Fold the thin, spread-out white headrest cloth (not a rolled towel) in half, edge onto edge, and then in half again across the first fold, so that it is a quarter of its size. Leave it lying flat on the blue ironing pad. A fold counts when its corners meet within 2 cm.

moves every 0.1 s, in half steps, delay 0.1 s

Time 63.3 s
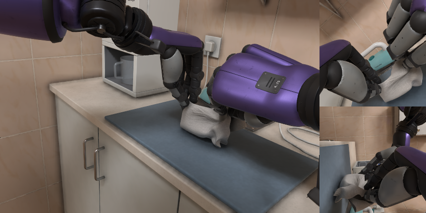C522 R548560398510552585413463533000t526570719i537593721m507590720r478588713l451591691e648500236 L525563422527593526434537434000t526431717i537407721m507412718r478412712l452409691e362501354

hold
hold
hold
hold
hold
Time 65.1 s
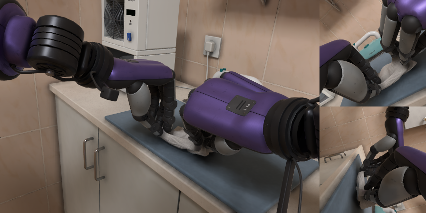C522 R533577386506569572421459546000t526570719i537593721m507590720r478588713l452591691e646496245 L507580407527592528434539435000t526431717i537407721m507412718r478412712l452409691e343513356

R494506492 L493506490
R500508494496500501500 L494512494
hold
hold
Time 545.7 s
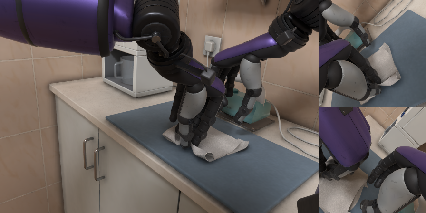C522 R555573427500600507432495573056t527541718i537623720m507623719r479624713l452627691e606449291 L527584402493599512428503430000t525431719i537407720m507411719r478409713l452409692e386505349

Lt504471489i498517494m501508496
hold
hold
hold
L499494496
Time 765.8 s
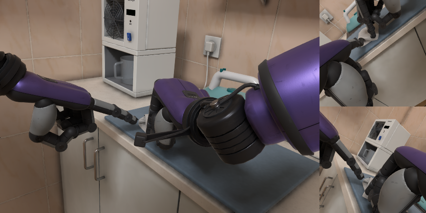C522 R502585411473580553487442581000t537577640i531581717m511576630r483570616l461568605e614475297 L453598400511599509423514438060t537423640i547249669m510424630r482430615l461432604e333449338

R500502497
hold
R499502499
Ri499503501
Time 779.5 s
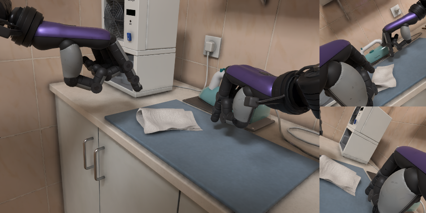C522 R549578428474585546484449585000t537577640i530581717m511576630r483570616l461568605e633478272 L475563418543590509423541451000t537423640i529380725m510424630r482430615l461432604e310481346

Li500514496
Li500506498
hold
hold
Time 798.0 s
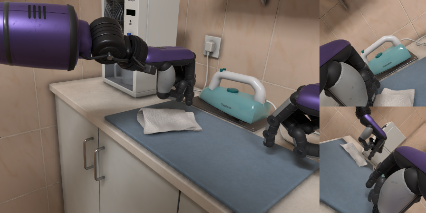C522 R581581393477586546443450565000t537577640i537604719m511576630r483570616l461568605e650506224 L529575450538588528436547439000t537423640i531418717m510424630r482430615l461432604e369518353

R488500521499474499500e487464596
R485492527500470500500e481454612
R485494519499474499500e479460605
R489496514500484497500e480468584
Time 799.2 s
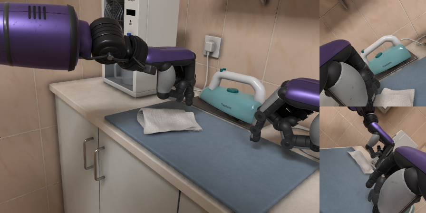C522 R575581400467586539433450555000t537577640i537604719m511576630r483570616l461568605e647497243 L529575450538588528436547439000t537423640i531418717m510424630r482430615l461432604e369519354

R469492512496532510500
R468492513496532510500
R465492516496530510500
R462490519496530510500
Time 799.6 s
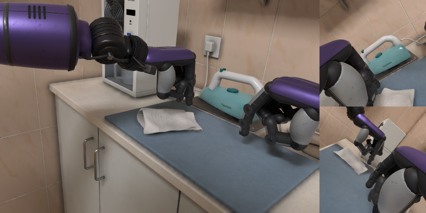C522 R568580405470585542453448571000t537577640i537604719m511576630r483570616l461568605e647495242 L529575450538588528436547439000t537423640i531418717m510424630r482430615l461432604e369519354

R456494522496530510500
R452494526496530510500
R447494532496526507500e477498578
R440494536499522507500e470492591
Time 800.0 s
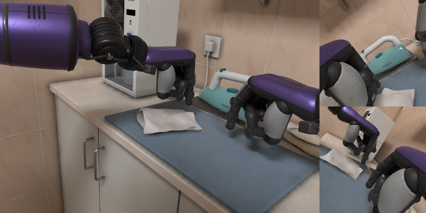C522 R559580411473586544475449583000t537577640i537604719m511576630r483570616l461568605e645492248 L529575450538588528436547439000t537423640i531418717m510424630r482430615l461432604e369519354

R437496539500514506500e466494595
R440498542501508501500e460492598
R451510536e460490590
R459520528e463504581
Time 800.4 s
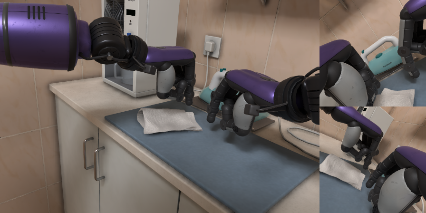C522 R546580420475586545485451586000t537577640i537604719m511576630r483570616l461568605e639488264 L529575450539588528437547439000t537423640i531418717m510424630r482430615l461432604e369519354

R476526516e474514561
R490522504e481520546
R500516497e486518531
Re489518526
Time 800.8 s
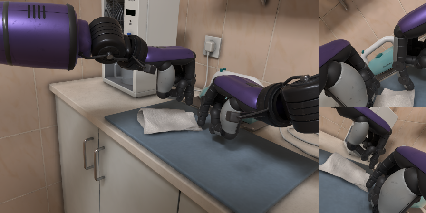C522 R542586423476586545484450585000t537577640i537604719m511576630r483570616l461568605e634486273 L529574450539588528436547439000t537423640i531418717m510424630r482430615l461432604e369518353

hold
R499492499
hold
hold
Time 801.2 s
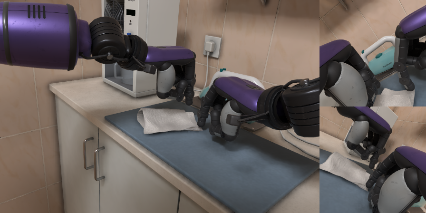C522 R542586423475585546484450585000t537577640i537604719m511576630r483570616l461568605e635487273 L529574450538588528436547439000t537423640i531418717m510424630r482430615l461432604e369518353

R500500500
R499500499
R500498497
hold
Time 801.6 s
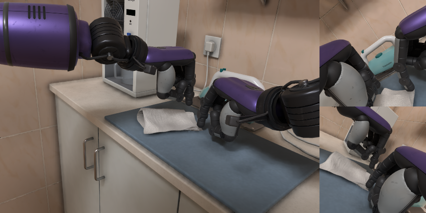C522 R542587424475585546484450585000t537577640i537604719m511576630r483570616l461568605e634488273 L529575450538588528436547439000t537423640i531418717m510424630r482430615l461432604e369518353

hold
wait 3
R500500497
hold
hold
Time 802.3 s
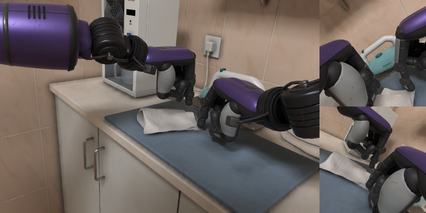C522 R542587423475585546484450585000t537577640i537604719m511576630r483570616l461568605e635488273 L529575450538588528436547439000t537423640i531418717m510424630r482430615l461432604e369518353

hold
hold
R499498499
R499500499
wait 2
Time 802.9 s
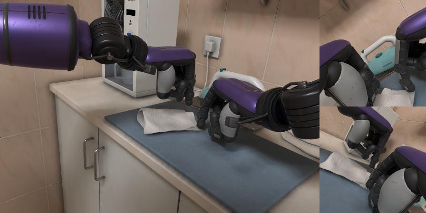C522 R542587424475585546484450585000t537577640i537604719m511576630r483570616l461568605e634488274 L528575450538588528436547439000t537423640i531418717m510424630r482430615l461432604e369518353

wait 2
R501498499
R501500499
R500500497
R500500497
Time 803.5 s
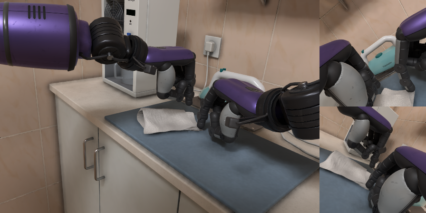C522 R542588424475585546484450585000t537577640i537604719m511576630r483570616l461568605e634489274 L529575450538588528436547439000t537423640i531418717m510424630r482430615l461432604e369518353

R500500497
hold
hold
hold
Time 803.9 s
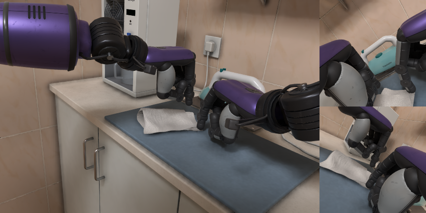C522 R542588424475585546485450585000t537577640i537604719m511576630r483570616l461568605e635489274 L529575450538588528436547439000t537423640i531418717m510424630r482430615l461432604e369518353

hold
R500498497
R500500497
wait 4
R500500500
R500500503
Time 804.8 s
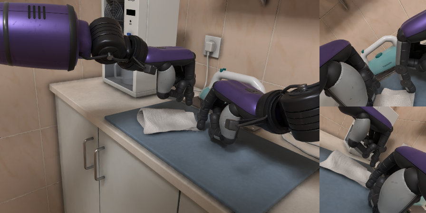C522 R542588424475585546485450585000t537577640i537604719m511576630r483570616l461568605e635489274 L529575450538588528436547439000t537423640i531418717m510424630r482430615l461432604e369518353

R500498506
R500500506
hold
hold
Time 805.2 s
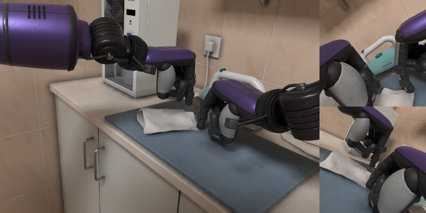C522 R542588425475585546484450585000t537577640i536603719m511576630r483570616l461568605e634489275 L529575450538588528436547439000t537423640i531418717m510424630r482430615l461432604e369518353

hold
R500492497
R500486497e485490524
R500480500e482484527
R501474501e481476526
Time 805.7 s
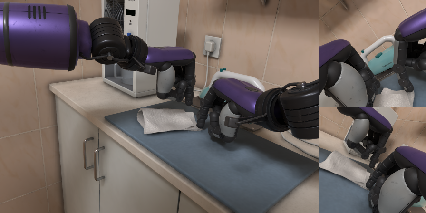C522 R542587425475585546485450585000t537577640i537604719m511576630r483570616l461568605e634488275 L529575450538588528436547439000t537423640i531418717m510424630r482430615l461432604e369518353

R504476504500500500500e481478526
R506478508
R504486507
hold
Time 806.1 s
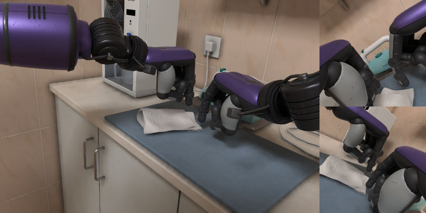C522 R542583426475585546485449585000t537577640i537604719m511576630r483570616l461568605e633484275 L529575450538588528436547439000t537423640i531418717m510424630r482430615l461432604e369519354

R500496497
hold
R499498499500500500500 L499498496
R500494500
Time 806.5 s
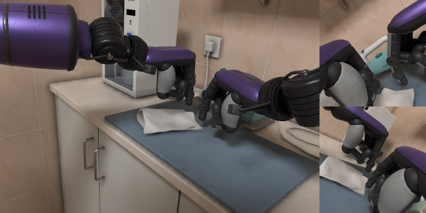C522 R543582427475585546485449585000t537577640i537604719m511576630r483570616l461568605e632483275 L529575450538588528436547439000t537423640i531418717m510424630r482430615l461432604e369518354

R501490501
R503492500 L498500493
hold
hold
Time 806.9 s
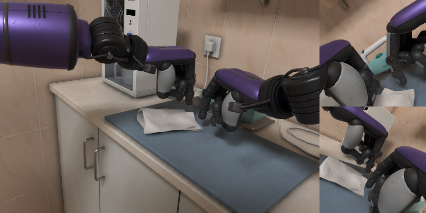C522 R543581427475585546484450585000t537577640i537604719m511576630r483570616l461568605e632482275 L528574450538588528436547439000t537423640i531418717m510424630r482430615l461432604e369518354

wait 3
R500496497
hold
R500494497
hold
hold
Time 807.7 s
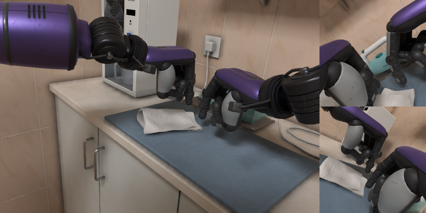C522 R543581427475585546485450585000t537577640i537604719m511576630r483570616l461568605e632482275 L528574450538588528436547439000t537423640i531418717m510424630r482430615l461432604e369518354

R490500496
R480502495
R474510495
R477516495
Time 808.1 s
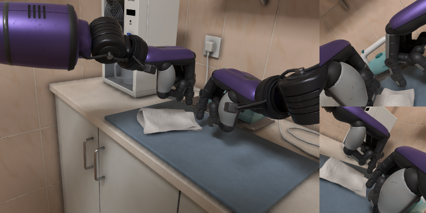C522 R540582427475585546485450585000t537577640i537604719m511576630r483570616l461568605e632482276 L528575450538588528436547439000t537423640i531418717m510424630r482430615l461432604e369518354

R487520496
R496516496
R500506497
R500500497
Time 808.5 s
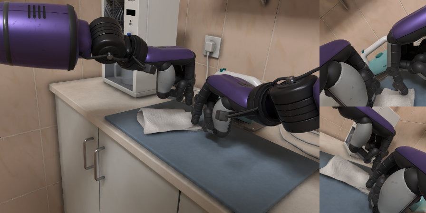C522 R538586427475585546485450585000t537577640i537604719m511576630r483570616l461568605e631484279 L528575450538588528436547439000t537423640i531418717m510424630r482430615l461432604e369518354

hold
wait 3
R500498497
R500500497
hold
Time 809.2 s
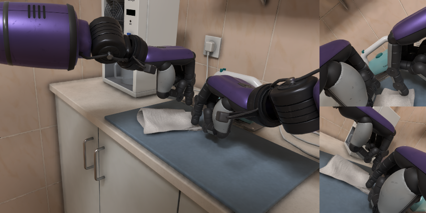C522 R538586427475585546485450585000t537577640i537604719m511576630r483570616l461568605e631485279 L528574450538588528436547439000t537423640i531418717m510424630r482430615l461432604e369518354

hold
R500498497
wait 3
R500498497
hold
R501500499
hold
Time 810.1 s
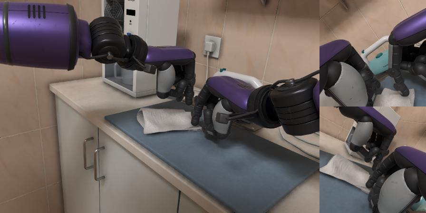C522 R538587427475585546485450585000t537577640i537604719m511576630r483570616l461568605e631485279 L528574450538588528436547439000t537423640i531418717m510424630r482430615l461432604e369518354

R499500499
hold
hold
hold
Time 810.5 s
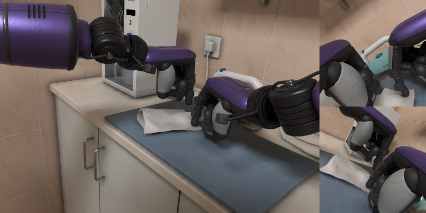C522 R538587427475585546485450585000t537577640i537604719m511576630r483570616l461568605e631486279 L528574450538588528436547439000t537423640i531418717m510424630r482430615l461432604e369518354

hold
R500498497
hold
R500500497
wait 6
R501500499
hold
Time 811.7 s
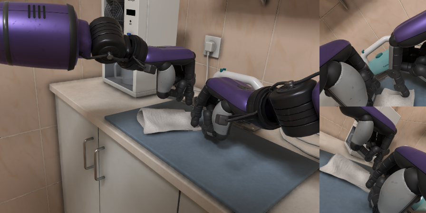C522 R538587427475585546485450585000t537577640i537604719m511576630r483570616l461568605e631486279 L528574450538588528436547439000t537423640i531418717m510424630r482430615l461432604e369518354

R500498497
hold
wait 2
R503500497
R504500496
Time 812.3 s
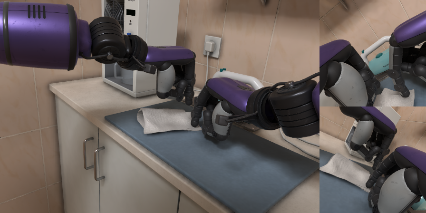C522 R538588427475585546485450585000t537577640i537604719m511576630r483570616l461568605e631486279 L528574450538588528436547439000t537423640i531418717m510424630r482430615l461432604e369518354

R506500494
R507500496
R507500496
R507500496
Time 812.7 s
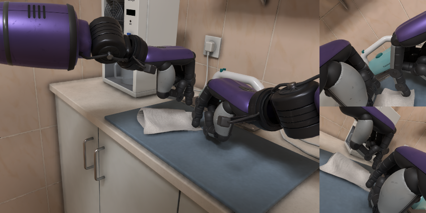C522 R539588426475585546485449585000t537577640i537605720m511576630r483570616l461568605e632487278 L528574450538588528436547439000t537423640i531418717m510424630r482430615l461432604e369518354

R507500496
hold
hold
hold
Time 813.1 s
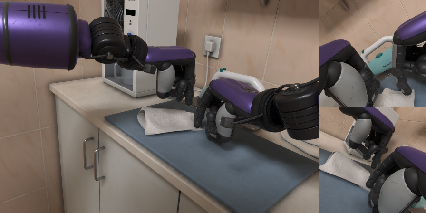C522 R540588426475585546485449585000t537577640i537605720m511576630r483570616l461568605e633488277 L528574450538588528436547439000t537423640i531418717m510424630r482430615l461432604e369518354

hold
R500492497
R499484499e483484523
R500476500e478476529
R501472501e479470524
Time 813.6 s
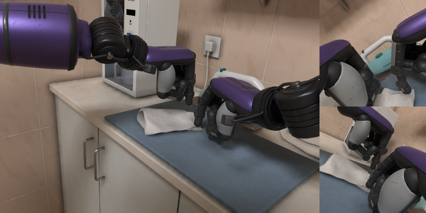C522 R540587426474585546485449585000t537577640i537604719m511576630r483570616l461568605e632486277 L529575450538588528436547439000t537423640i531418717m510424630r482430615l461432604e369518354

R506470506e481474523
R510480507
hold
R501494501
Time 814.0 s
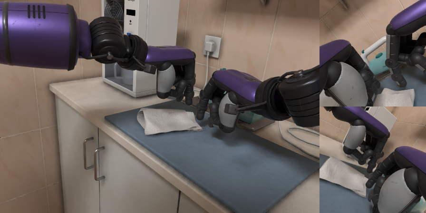C522 R541582428475585546485449585000t537577640i537604719m511576630r483570616l461568605e631480277 L528575450538588528436547439000t537423640i531418717m510424630r482430615l461432604e369518354

hold
hold
hold
R503494500 L499498496
R506490503
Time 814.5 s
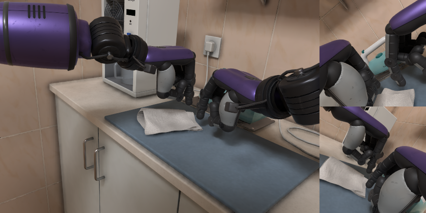C522 R541582428475585546485450585000t537577640i537604719m511576630r483570616l461568605e631480277 L528574450538588528436547439000t537423640i531418717m510424630r482430615l461432604e369518354

hold
L498500493
hold
hold
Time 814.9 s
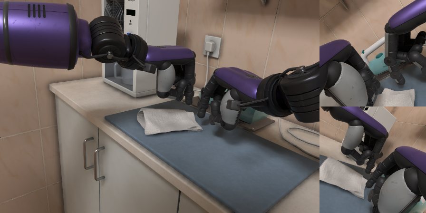C522 R542581428475585546484450585000t537577640i537604719m511576630r483570616l461568605e631479277 L528574450538588528436547439000t537423640i531418717m510424630r482430615l461432604e369518354

R497496497 L488492486497500503500
R496498496 L477484481493500507500
R493498493 L464476477489500511500
R493500493501500501500 L456478471486502514500
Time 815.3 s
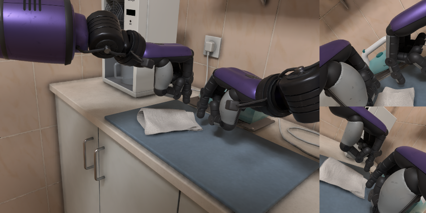C522 R541581428475585546485450585000t537577640i537604719m511576630r483570616l461568605e630479277 L525572449536590526436544437000t537423640i531418717m510424630r482430615l461432604e367516354

R494502494 L451484467489502511500
R493504496 L449490467492502509500
R491502494 L447496468
R494502494 L446500467
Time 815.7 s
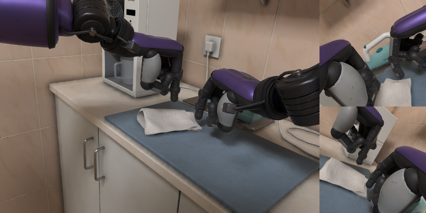C522 R540582427474585546485449585000t537577640i537604719m511576630r483570616l461568605e631481277 L515569442531593521433537435000t537423640i531418717m510424630r482430615l461432604e358508355

R496504496 L446504467
R496504496 L447506468
R496504496 L450510471
R499502496 L456512474
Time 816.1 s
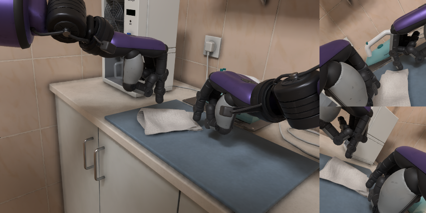C522 R539583427474585546485449585000t537577640i537604719m511576630r483570616l461568605e630481278 L503569436531593521433537435000t537423640i531418717m510424630r482430615l461432604e344508355

R499502496 L466510478
L474508483
R499500496 L486506489
hold
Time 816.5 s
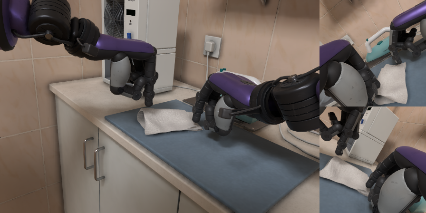C522 R538584427474585546485449585000t537577640i537604719m511576630r483570616l461568605e631482278 L496571433531593520433536435000t537423640i531418717m510424630r482430615l461432604e335509355

R500498497 L500502494497500503500
L501498496
hold
R500500497 L499502499
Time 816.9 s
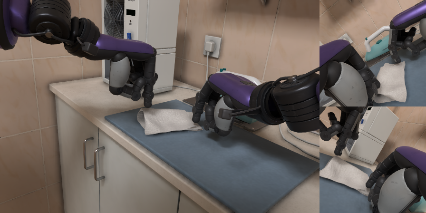C522 R538584427474585546485449585000t537577640i537604719m511576630r483570616l461568605e631482278 L496571432530594519432535435000t537423640i531418717m510424630r482430615l461432604e335508355

R500504497 L497506503
R501508499500498500500 L497508506
R501508499 L496508507499500501500
R501504499 L497506506
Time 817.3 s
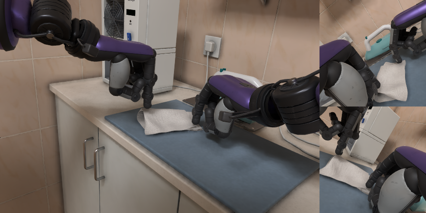C522 R538586427474585546484450585000t537577640i537604719m511576630r483570616l461568605e631483278 L496573434529594518432534435000t537423640i531418717m510424630r482430615l461432604e336509355

R500500497501500499500 L497502503
R500500497 L499502499
hold
hold
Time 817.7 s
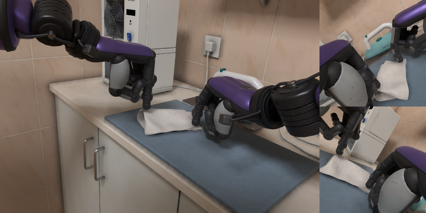C522 R538587427474585546484449585000t537577640i537604719m511576630r483570616l461568605e631485278 L495574435529594518432533435000t537423640i531418717m510424630r482430615l461432604e336509355

hold
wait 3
R500500497
hold
R500502497
